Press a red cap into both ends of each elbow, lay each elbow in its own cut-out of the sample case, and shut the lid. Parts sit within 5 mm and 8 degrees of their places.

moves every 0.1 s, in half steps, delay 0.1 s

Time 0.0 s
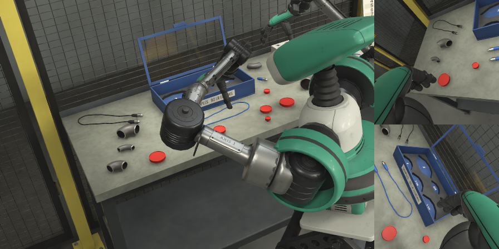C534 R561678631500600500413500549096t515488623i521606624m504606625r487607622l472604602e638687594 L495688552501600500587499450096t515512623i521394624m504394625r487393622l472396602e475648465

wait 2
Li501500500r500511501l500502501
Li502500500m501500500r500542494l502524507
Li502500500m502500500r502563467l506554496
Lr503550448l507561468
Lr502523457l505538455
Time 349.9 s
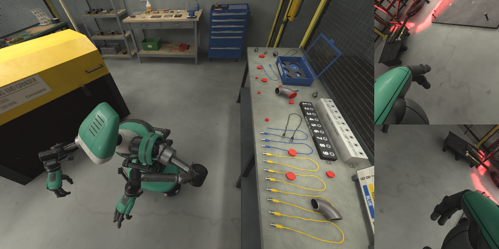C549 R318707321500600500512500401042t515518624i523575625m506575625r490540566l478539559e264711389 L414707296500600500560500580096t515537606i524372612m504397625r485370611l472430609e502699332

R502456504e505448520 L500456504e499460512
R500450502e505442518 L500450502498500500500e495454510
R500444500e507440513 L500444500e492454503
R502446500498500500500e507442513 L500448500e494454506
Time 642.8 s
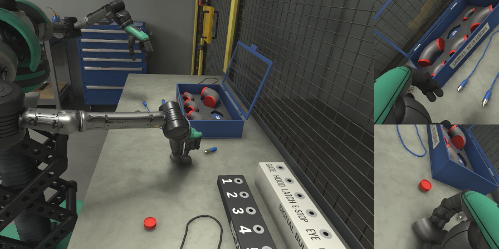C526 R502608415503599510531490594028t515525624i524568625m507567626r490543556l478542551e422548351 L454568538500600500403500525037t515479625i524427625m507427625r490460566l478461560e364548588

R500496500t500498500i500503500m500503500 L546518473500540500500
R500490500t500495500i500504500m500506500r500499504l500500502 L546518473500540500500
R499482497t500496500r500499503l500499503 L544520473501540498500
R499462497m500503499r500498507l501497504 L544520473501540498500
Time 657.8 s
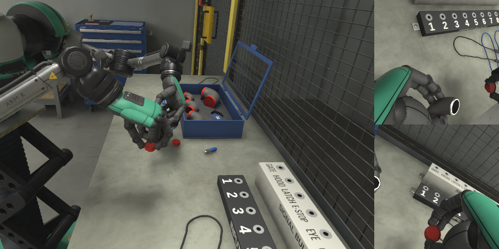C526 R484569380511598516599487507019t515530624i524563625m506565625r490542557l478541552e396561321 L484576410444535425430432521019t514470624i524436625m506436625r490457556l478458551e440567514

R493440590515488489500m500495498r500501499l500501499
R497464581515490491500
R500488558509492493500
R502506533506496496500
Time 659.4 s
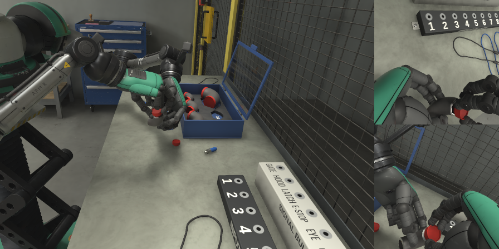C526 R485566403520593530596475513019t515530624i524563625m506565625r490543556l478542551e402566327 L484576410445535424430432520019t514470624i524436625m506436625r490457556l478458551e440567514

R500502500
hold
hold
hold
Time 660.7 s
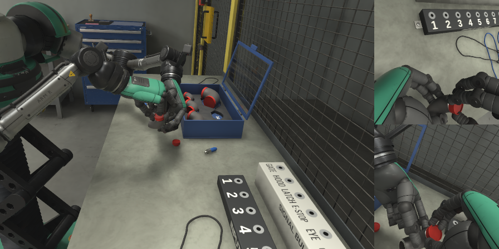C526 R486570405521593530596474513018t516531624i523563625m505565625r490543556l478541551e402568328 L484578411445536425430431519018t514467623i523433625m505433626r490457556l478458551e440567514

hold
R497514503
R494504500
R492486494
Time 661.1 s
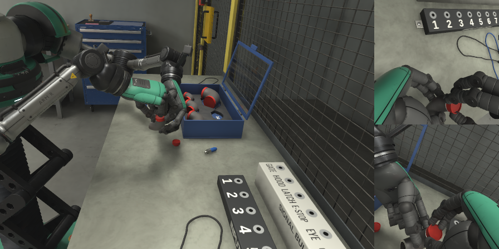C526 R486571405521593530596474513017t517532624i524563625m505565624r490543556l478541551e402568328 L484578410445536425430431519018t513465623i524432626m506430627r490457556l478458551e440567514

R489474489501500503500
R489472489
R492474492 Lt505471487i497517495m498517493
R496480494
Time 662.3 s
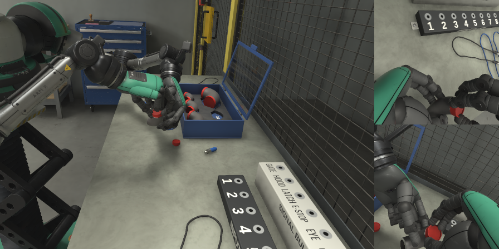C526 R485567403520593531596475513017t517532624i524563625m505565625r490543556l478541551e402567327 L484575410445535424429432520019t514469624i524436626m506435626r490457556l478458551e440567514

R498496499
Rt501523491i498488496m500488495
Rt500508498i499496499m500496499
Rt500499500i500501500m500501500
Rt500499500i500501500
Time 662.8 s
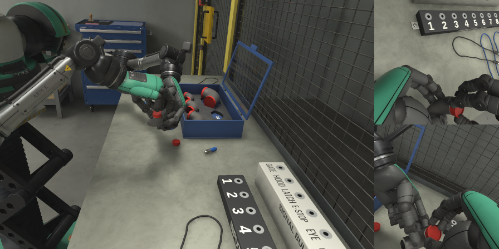C526 R485567404520593531596475513019t517530624i524564625m505565625r490543556l478541551e402567327 L484575410445535424430432520019t513468624i524435625m506434626r490457556l478458551e440567514

Rt500499500i500502500m500502500
Rt500498500i500502500m500502500
Rt499494500i500505500m500506500r500499502l500499501
Rt499491500i500508500m501507500r500497503
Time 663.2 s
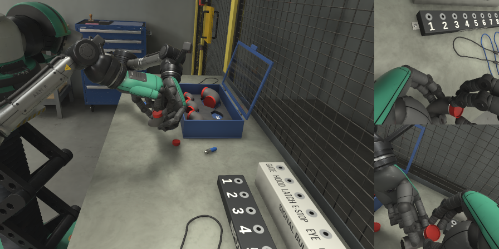C526 R485567403520593531596475513025t517528624i524567626m505568625r490543556l478541551e402567327 L484576410445535424429432520018t512467624i524435625m506433626r490457556l478458551e440567514

Rt499493500i500506500m501504500r500498506l500499504
Rt499497500i500502500r500499504
Rt499499500r500500503l501499506
Rr500500502
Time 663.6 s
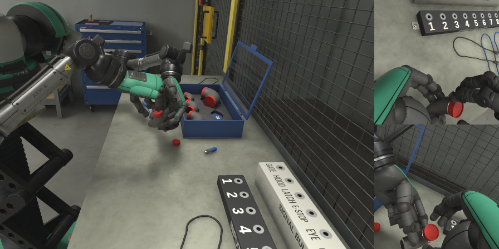C526 R485567403520593531596475513038t516521624i524573626m506573625r490540561l478540555e402567327 L484576410445535424430432520018t512467623i524435625m506433626r490457556l478458551e440567514

R500498500r500500502l501499504
R498496499r500500502
R498494499r500500502
R497488497r500500502
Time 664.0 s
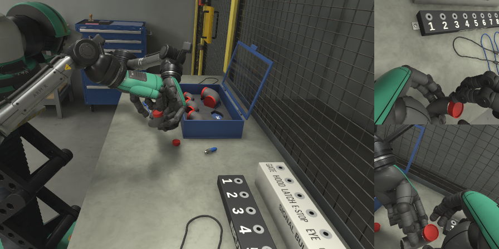C526 R485566403520593531596475513038t515520624i524573626m506573625r490540564l479539559e402567327 L484576410445535424430432520018t511467623i524435625m506433626r490457556l478458551e440567514

R496482498 L498498504
R499480508495500502500 L499494517504504495500
R505482526491498505500 L499490539510508487500
R514502551486498507500 L500484569519512475500e493468543
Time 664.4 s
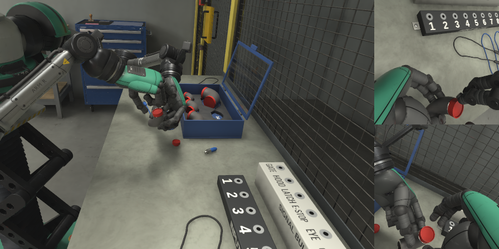C526 R484563404519594529596476513038t515520624i524573626m506573625r490540566l479539559e406564330 L484575412444538426428433520018t511467623i524435625m506433626r490457556l478458551e440566516

R519526570483498510500 L499482592524516467500e487460557
R521542580483498510500 L499480603529520462500t506468484m499516493
R523546581483498510500 L498478605530520463500
R524546579483498510500e550488573 L498478605531520461500
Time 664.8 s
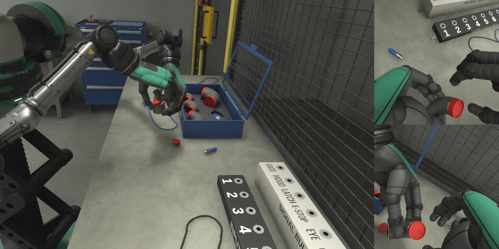C526 R489569418511598518597486517038t515520624i524573626m506573625r490540566l479539559e418563344 L484573432449564442416450519018t511466623i524434625m506432626r490457556l478458551e436558529

R524548579483496510500 L495478606531522461500t507470486i497516495m500517493
R524548579484496508500 L495478606531522461500
R523544576484498508500 L495480606530520463500
R517534559487498505500 L495482606530520463500
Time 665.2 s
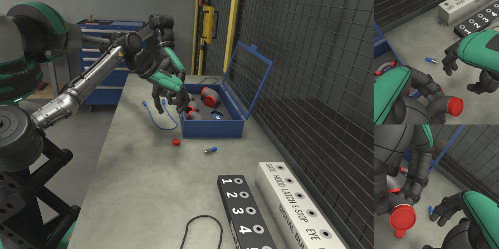C526 R494580435503600505598496521038t515520624i524573626m506573625r490540566l479539559e427561361 L484569456465587466407472523018t512466623i524433626m506432626r490457556l478458551e427551542

R510522539492498503500 L493482605530520463500
R506510518497500501500 L493482601530520463500
L493484595530518465500
L493486575522514472500
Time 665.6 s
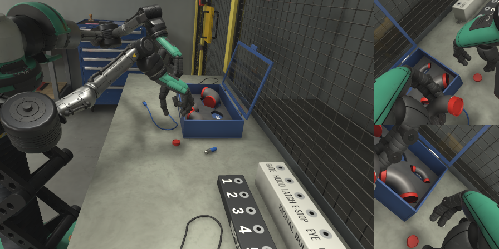C526 R496584442500600500598500521038t515520624i524573626m506573625r490540566l479539559e429560367 L485566479488599490406492533018t513466623i524433626m506432626r490457556l478458551e412544554

L495492550516510483500
L498496525508504490500
hold
L500498500500500500500
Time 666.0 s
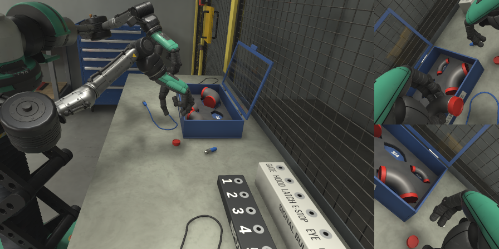C526 R496584442500600500598500521038t515520624i524573626m506573625r490540566l479539559e429560367 L484565489500600500407500538018t513466623i524433626m506432626r490457556l478458551e405540557

hold
R498502499t500501500
R501516498
R502534496
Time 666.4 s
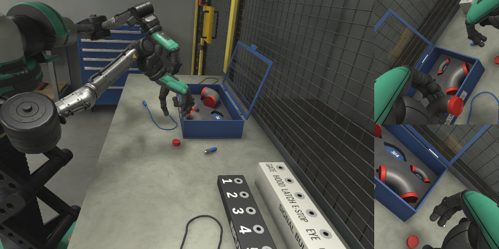C526 R496584441500600500598500521037t515521624i524573626m506573625r490540566l479539559e429560367 L484565489500600500407500538018t513466623i524433626m506432626r490457556l478458551e405540557

R502558494
R502574494
R502574494e488526493
R502564496e489520495
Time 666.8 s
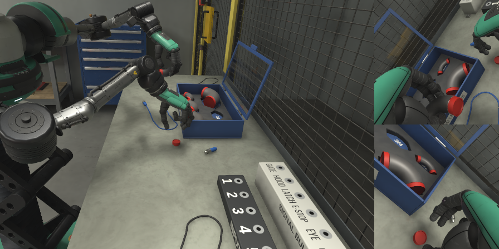C526 R497599440500600500598500521037t515521624i524573626m506573625r490540566l479539559e426566365 L484565489500600500407500538018t513466623i524433626m506432626r490457556l478458551e405540557

R501554498e490518498
R500546500
R498534499
R499520502
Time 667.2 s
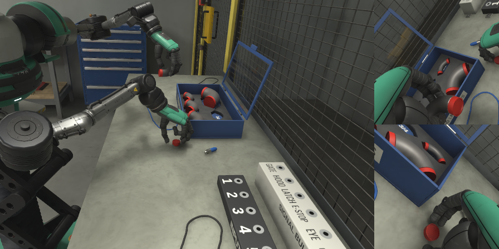C526 R497609440500600500598500521037t515521624i524573626m506573625r490540566l479539559e424569365 L484565489500600500407500538018t513466623i524433626m506432626r490457556l478458551e405540557

R500508500
hold
Lt505470485
hold
Rt500502500i500496500m500497500
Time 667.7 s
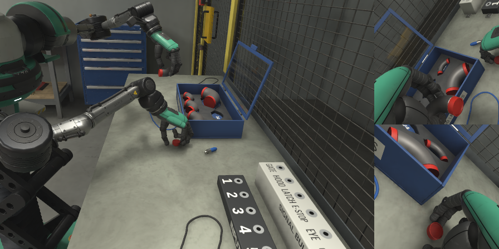C526 R497610440500600500598500521037t515521624i524573626m506573625r490540566l479539559e424570365 L484565489500600500407500538018t512466623i524433626m506432626r490457556l478458551e405540557

R500494500t500504500i500494500m500495500
R502490501i500494500
R502490501t500504500i500494500m500495500
Rt500504500i500494500m500495500
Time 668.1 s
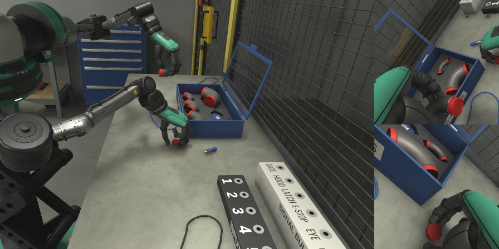C526 R497609440500600500598500521028t515525624i524567626m506568625r490540566l479539559e424570365 L484565489500600500407500538018t512466623i524433626m506432626r490457556l478458551e405540557

Rt500504500i500494500m500495500
Rt500504500i500493500m500495500
Rt500502499i499497499m500499499
Rt500508498i499496498m500497498r500500499l500501499
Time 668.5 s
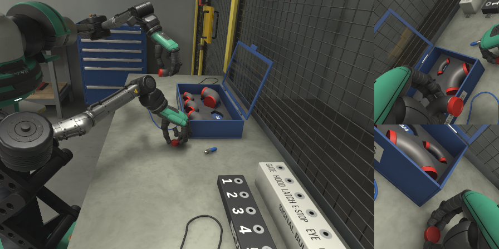C526 R497609440500600500598500521021t515526625i524561626m506564626r490540566l479539559e424570365 L484565489500600500407500538018t512466623i524433626m506432626r490457556l478458551e405540557

Rt501514496i499495497m500496497r500500497l501500497
R498498499t501515496i499494498m500494498l501500497
R498488499i499493498r500500497l501500497
R500472500r500500497l500500497 L499498497
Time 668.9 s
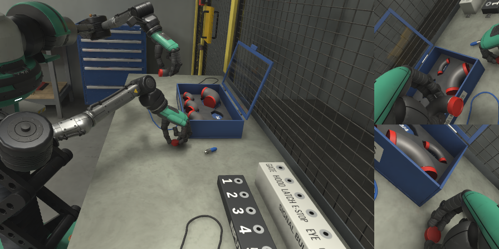C526 R497609440500600500598500521019t515528624i524561625m506564625r490540563l479539557e424570365 L484565489500600500407500538018t512466623i524433626m506432626r490457556l478458551e405540557

R500452500t502513497 L500498489506506496500
R498434499500498500500r500500497l500500498 L500500474514512493500
R496420490498492499500l500501498 L499502454524518488500
R494412478498486499500r500501497e511462474 L499504439535524484500e561524467
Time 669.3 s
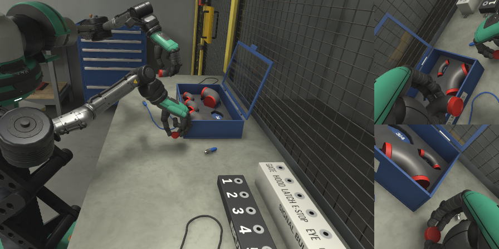C526 R497600440500600500598500522019t515528624i524561625m506564625r491540560l479539554e425567365 L484565487503600505409501542018t512466623i524433626m506432626r490457556l478458551e408541556

R487404462499476497500 L498504430539528479500
R482400449497466497500l500501499 L497502429539530479500
R479398440497460497500r499501499l500501499 L495504429539530479500
R478396437497458497500 L497504429541530480500
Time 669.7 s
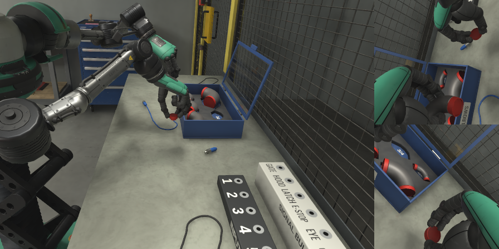C526 R494577431503600499591498541019t515528624i524561625m506564625r491541557l479541552e426557354 L485566472522592531421499561018t512466623i524433626m506432626r490457556l478458551e425547545

R478396437497458497500 L496506431541530480500
R478400437498456495500r500501499l500501499 L496506431539530479500
R480418438498458495500 L495506433539530479500
R484438444497462497500 L495508433539530479500
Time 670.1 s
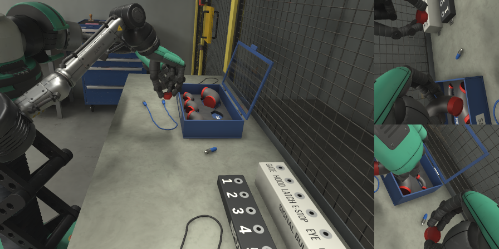C526 R490558420506600498576496565019t515528624i524561625m506564625r490542556l478541551e424552347 L485567460542578547434491574018t512466623i524433626m506432626r490457556l478458551e434550535

R491470459498474499500 L497508434539530479500
R496496479500484500500 L498508436539530479500e534490443
R497506490 L498508436539530479500
L498508436539530479500
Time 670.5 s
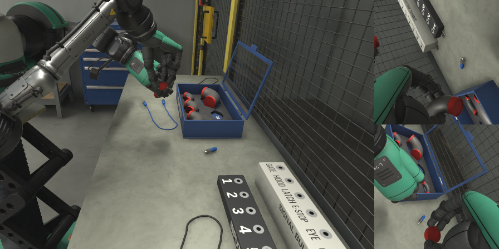C526 R487550411509600499561496579019t515528624i524561625m506564625r490542556l478542551e422550342 L485568446564554555449477583018t512466623i524433626m506432626r490457556l478458551e442549522

L498508436539530479500
L497508438539530479500
L497508438541530480500
L499508439541530480500
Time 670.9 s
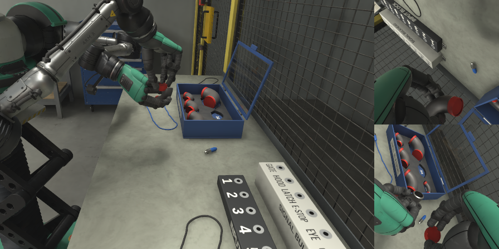C526 R487550411508600499560496580019t515528624i524561625m506564625r490542556l478542551e422550342 L485569432582527550462460583018t512466623i524433626m506432626r490457556l478458551e448547510

L498506441538528481500
L499506445535528482500e510478461
L498506458528522485500
L501502472519514491500
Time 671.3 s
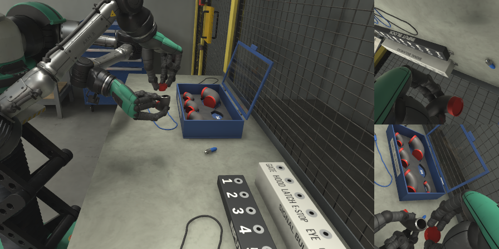C526 R487551411508600499561496579019t515528624i524561625m506564625r490542556l478542551e422550342 L486570419593501536472441576018t512466623i524433626m506432626r490457556l478458551e450544500

L499500487508508497500
hold
hold
L500498500500500500500
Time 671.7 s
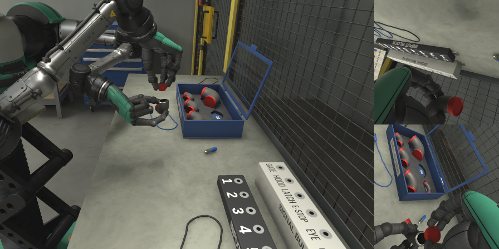C526 R487551411508600499561496579019t515528624i524561625m506564625r490542556l478542551e422550342 L486570415596494529474436573018t512466623i524433626m506432626r490457556l478458551e451543497

L500500500
R500504500
R502512501
R503522499503500499500
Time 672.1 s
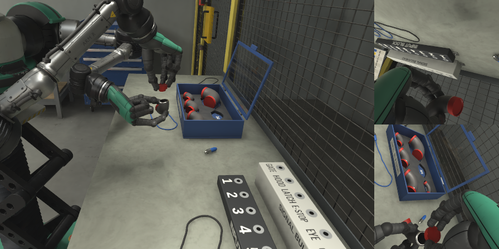C526 R487551411508600499561496579019t515528624i524561625m506564625r490542556l478542551e421550342 L486570415596494529474436573018t512466623i524433626m506432626r490457556l478458551e451543497

R503530499504500500500t503514497r500501500e487516488
R503530499
R503522499
R500516500
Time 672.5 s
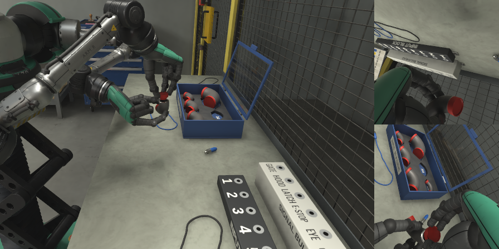C526 R488558411508600501561494579019t516529625i524561626m506564625r490543556l478542551e419553340 L486570415596494529474436573018t512466623i524433626m506432626r490457556l478458551e451543497

R500508500
R500504500
Lt505471486
hold
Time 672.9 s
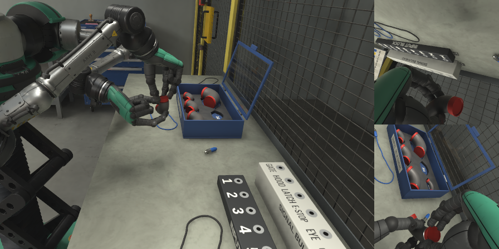C526 R488559411508600501561494579019t516529625i524561626m506564625r490543556l478542551e419554340 L486570415596494529474436573018t512466622i524433626m506432626r490457556l478458551e451543497

Rt501513496
hold
R499500502t501522492i497488496m500490496l500500501
Rt503530488i497484494m499486494
R500504500
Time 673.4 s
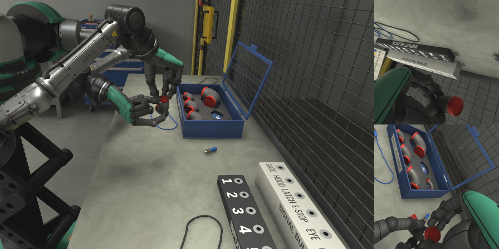C526 R488559411508600501561494579018t516530624i524561625m506564625r490543556l478542551e419554340 L486570415596494529474436573018t512466623i524433626m506432626r490457556l478458551e451543497

R500512500t503531487i497482493m499484493l501500500
R502524501
R504536502502500501500
R504542502
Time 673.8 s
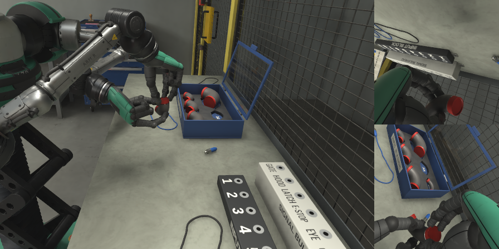C526 R489562411509600502560493579017t515529624i524560625m505562624r490543556l478542551e418556340 L486571415596495529475435572018t513463622i525431626m507430627r490457556l478458551e451543498

R502542501 Lt504474488i497521493m499521492
R500534500i497486495m500486495 L499486497t504476490m499523491
hold
R499520497
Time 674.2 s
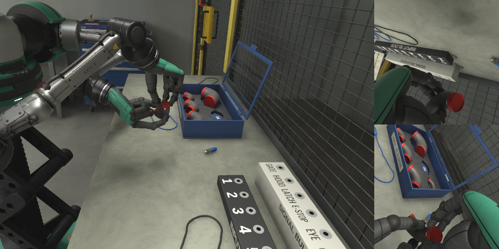C526 R489564411510600503560492579016t515529624i524558625m505562624r490543556l478542551e418557339 L486572415596495529475435572018t517461622i527428627m508428628r490457556l478458551e451543497

R499510497i497485494
R497494497
R494478498
R494470498497500501500
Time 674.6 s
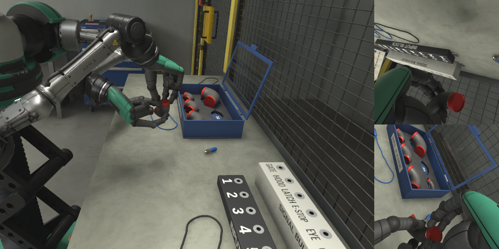C526 R489561411509600502560493579016t516530624i525559625m505563625r490543556l478542551e419556340 L486570415596494529474436573018t517463623i527430626m508430627r490457556l478458551e451543497

R494470498 Lt502474488i495521494m498521491
R496478498t502530488m501484493 Lt504472487i496517495m498518492
hold
R499488497
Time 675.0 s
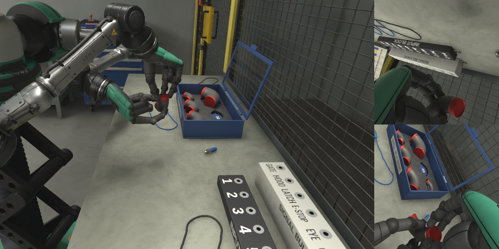C526 R488558411509600501560494579016t517530624i525559625m506564625r490543556l478542551e419554340 L486568414596493528474437573019t514467624i524434626m506433626r490457556l478458551e451542497

Lt505470486m500515494
hold
R498496499
R498506499
R498508499
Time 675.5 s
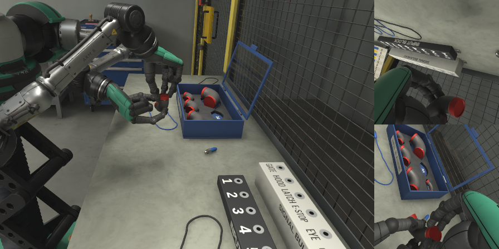C526 R488558411509600501560494579016t517530624i525559625m506564625r490543556l478542551e419555340 L486568414596493528474437573019t515467623i524434626m507433626r490457556l478458551e451542497

hold
Lt505469485
hold
hold
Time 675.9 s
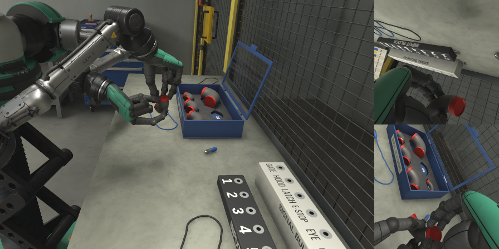C526 R488559411509600501560493579016t517530624i525559625m506564625r490543556l478542551e419555340 L486569415596494528474437573019t515466623i525433626m507433626r490457556l478458551e451542497

Rt500516495i498492497m500491496 Lt505470486
Rt501500500i500499500m500499500
Rt500499500i500501500m500501500
Rt500499500i500501500m500502500
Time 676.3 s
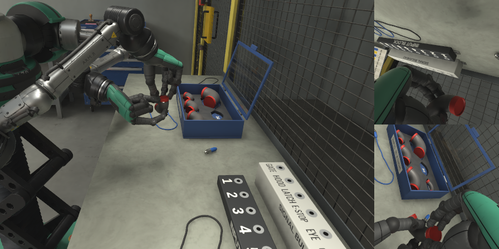C526 R488559411509600501560493579019t518529624i525560626m506564625r490543556l478542551e419555340 L486569415596494528474437573019t515466623i525433626m507432626r490457556l478458551e451542497

Rt499499500i500502500m500502500
Rt499498500i499502500m500502500
Rt499493500i500510499m500508500r500498503l500498502
Rt499492500i499512499m500510499r500497504l500499503
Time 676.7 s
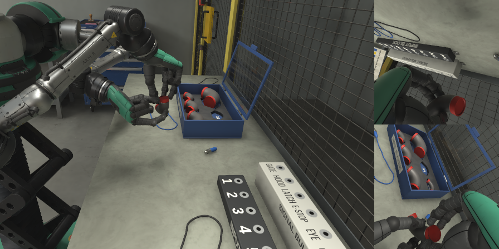C526 R488559411509600501560494579023t517528624i526564626m506568626r490543556l478542551e419555340 L486570415596494529474436573019t516466623i525433626m507432626r490457556l478458551e451542497

R500500500t498494500i498511499m500506500r500498506l501498505 Lt504469485i497516495m499515495
R500500500t499498500i498503500m501500500l500499504
Ri499499500l500500503 Lt503468484
Rm500498500r500500502l500500502
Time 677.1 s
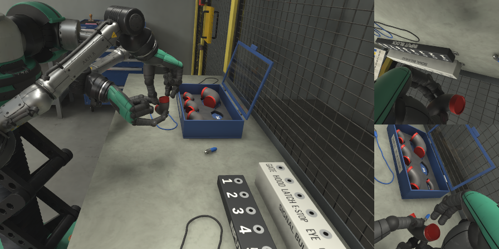C526 R488559411509600501560494579040t516520624i524576625m506575625r490540562l479540556e419555340 L486570415596494529474436573019t516466623i525432626m507432627r490457556l478458551e451543497

R500498500r500500502
R500496500r500500502l500500501 Lt503470486i497518495m499516494
R497490501r500500502l500500501
R497484501
